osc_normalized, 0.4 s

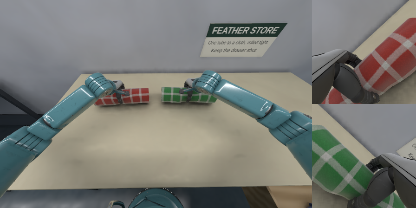R 623 -177 856, 14 0 -99, 99 -4 14, 70, tips 15 0 124, 21 85 125, 4 85 125. L 607 194 856, 14 1 -99, -99 -8 -14, 69, tips 15 -5 124, 21 -89 125, 4 -90 125. Base. Head 0 49. Camera 185 0 1268, 66 0 -75, 0 -100 0

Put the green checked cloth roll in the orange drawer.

[-0.032, -0.011, 0.118, -0.014, -0.003, 0.121, -0.14, 0.000, 0.000, 0.000, 0.000, 0.000, 0.000, 0.000, 0.000, 0.000, -0.031, -0.001, 0.125, -0.001, -0.001, -0.112, -0.14, 0.000, 0.000, 0.000, 0.000, 0.000, 0.000, 0.000, 0.000, 0.000, 0.000, 0.000, 0.000, 0.000, 0.000]
